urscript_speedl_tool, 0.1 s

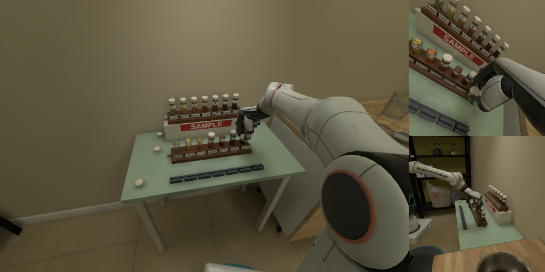R 191 473 599, 0 100 0, -18 0 98, 25, tips 21 43 176, 34 89 178, 8 89 177, -14 59 81, -31 58 73. Base. Head 7 38. Camera 614, 0 62 78, 100 0 0

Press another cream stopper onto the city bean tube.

speedl(in_tool([0.180, 0.131, -0.056, 0.01, 0.00, 0.02]), a=5)
rq_move(236)
set_thumb([0.000, 0.000, 0.000])
set_index([0.000, 0.000, 0.000])
set_middle([0.000, 0.000, 0.000])
set_ring([0.000, 0.000, 0.000])
set_little([0.000, 0.000, 0.000])
set_base([0.000, 0.000, 0.00])
set_head([0.00, 0.00])
